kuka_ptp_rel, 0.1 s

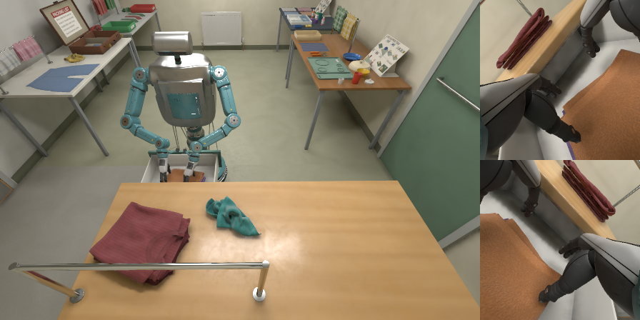R joints 44 25 -69 92 3 -67 72, 520 -106 715, 8 -1 -100, 100 -3 8, 88, tips 15 -5 125, 21 98 126, 4 98 125. L joints 51 20 -74 81 14 -52 55, 546 45 715, 7 -2 -100, -95 30 -7, 88, tips 15 5 125, 22 -98 126, 4 -98 126. Torso joints 279. Base. Camera 1415 349 1793, -70 1 -72, 2 100 -1

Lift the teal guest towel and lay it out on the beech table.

R: PTP_REL {A1 -0.28, A2 0.14, A3 -0.06, A4 0.57, A5 -0.82, A6 -0.17, A7 0.42}
R: GRIP(88.1)
R: SET_thumb({thumb_x 0.0, thumb_y 1.0, thumb_z 0.0})
L: PTP_REL {A1 -0.45, A2 0.30, A3 0.09, A4 0.85, A5 -1.38, A6 -0.11, A7 0.69}
L: GRIP(87.9)
L: SET_thumb({thumb_x 0.0, thumb_y -1.0, thumb_z 0.0})
